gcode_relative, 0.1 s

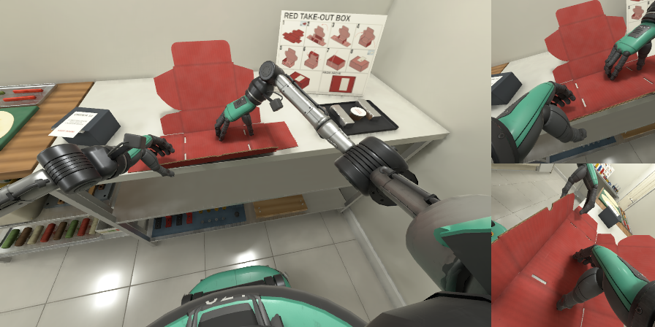R 569 -72 16, 2 2 -100, -6 100 2, 95, tips 15 -8 124, 21 102 126, 4 102 125, -12 102 122, -28 98 105. L 462 135 45, 12 -42 -90, -99 -7 -10, 64, tips 15 -5 124, 21 -84 125, 4 -84 125, -12 -85 122, -28 -87 109. Base. Head -11 46. Camera 131 -15 428, 59 -13 -79, -18 -98 2

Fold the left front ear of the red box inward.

T1 G91 G1 X0.0 Y0.0 Z0.0 A0.0 B0.0 C0.0 S93.7
T2 G91 G1 X2.0 Y6.4 Z-0.8 A-1.2 B1.3 C0.1 S51.7
T2 M100 (thumb) -0.9 17.9 0.9
T2 M100 (index) -0.2 -10.2 0.0
T2 M100 (middle) -1.0 -4.9 0.0
